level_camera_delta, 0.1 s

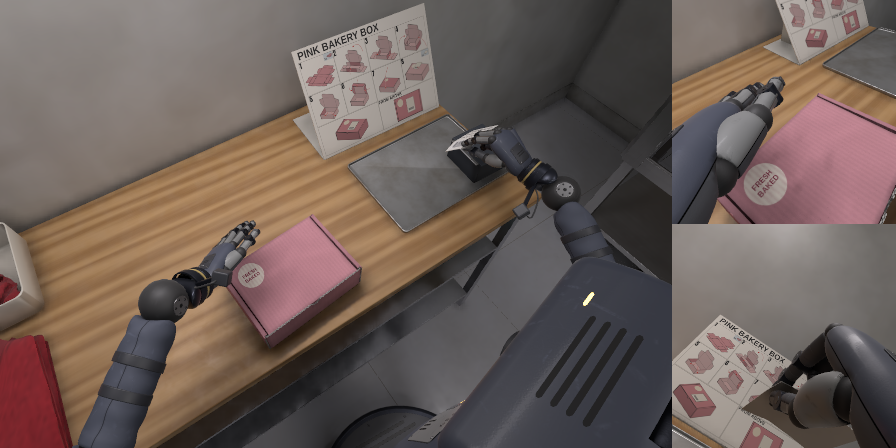R 301 722 670, -59 54 60, -37 -84 39, 0, tips 15 43 124, 17 53 125, 6 45 63, -10 42 56, -22 41 51. L -164 771 376, 55 83 11, 10 6 -99, 30, tips 55 -104 74, 27 -144 97, 4 -153 102, -18 -145 97, -40 -123 85. Base. Camera 1728, 0 84 54, 100 0 0

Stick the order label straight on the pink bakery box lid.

R459501469500479501500t501509496i501489496r500499500l501499500 L500500500500500500499t501500500i499500500m500500501r500500500l500500500 B500500500
